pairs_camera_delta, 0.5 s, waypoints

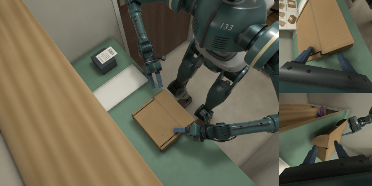R 93 -39 1088, 28 95 10, 53 -7 -85, 55. L 214 191 999, -62 15 77, 78 23 58, 85. Base. Camera 1060, -10 -43 -90

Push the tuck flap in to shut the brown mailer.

R: position x=+22 y=+41 z=+0 rotation rx=+0.0 ry=+0.2 rz=+0.1 | L: position x=+1 y=+1 z=+4 rotation rx=+0.3 ry=+1.0 rz=-0.5 grip=-1 | base forward=+0 left=+0 turn_left=+0.0
